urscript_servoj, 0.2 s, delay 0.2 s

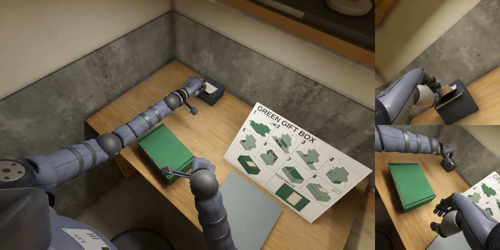R joints 32 13 -39 123 27 -105 32, 436 -15 1007, -14 5 -99, 90 43 -10, 21, tips 15 29 125, 21 65 126, 4 65 126, -13 65 122, -28 67 109. L joints 45 11 -18 49 -9 -11 29, 832 241 971, 69 0 -72, -72 0 -69, 0, tips 15 -42 123, 22 -53 125, 4 -54 125, -12 -50 120, -27 -52 109. Torso joints 773. Base. Camera 210 -143 1714, 45 34 -83, 64 -77 3
servoj([0.5551, 0.2203, -0.6870, 2.1424, 0.4707, -1.8274, 0.5508]) # right
rq_move(199) # right
set_thumb([0.015, 0.029, 0.125]) # right
set_index([0.021, 0.065, 0.126]) # right
set_middle([0.004, 0.065, 0.126]) # right
set_ring([-0.013, 0.065, 0.122]) # right
set_little([-0.028, 0.067, 0.109]) # right
servoj([0.7805, 0.1870, -0.3074, 0.8468, -0.1603, -0.1989, 0.5131]) # left
rq_move(255) # left
set_thumb([0.015, -0.042, 0.123]) # left
set_index([0.022, -0.053, 0.125]) # left
set_middle([0.004, -0.054, 0.125]) # left
set_ring([-0.012, -0.050, 0.120]) # left
set_little([-0.027, -0.052, 0.109]) # left
set_torso([0.773])
set_base([0.000, 0.000, 0.0000])

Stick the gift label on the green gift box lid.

servoj([0.5551, 0.2200, -0.6880, 2.1442, 0.4694, -1.8286, 0.5517]) # right
rq_move(200) # right
set_middle([0.004, 0.065, 0.125]) # right
servoj([0.5134, 0.2000, -0.1713, 1.3348, -0.2457, -0.1984, 0.5095]) # left
set_thumb([0.016, -0.050, 0.120]) # left
set_index([0.021, -0.046, 0.122]) # left
set_middle([0.004, -0.052, 0.123]) # left
set_ring([-0.012, -0.052, 0.120]) # left
set_little([-0.027, -0.051, 0.109]) # left
set_base([0.000, 0.000, -0.0003])
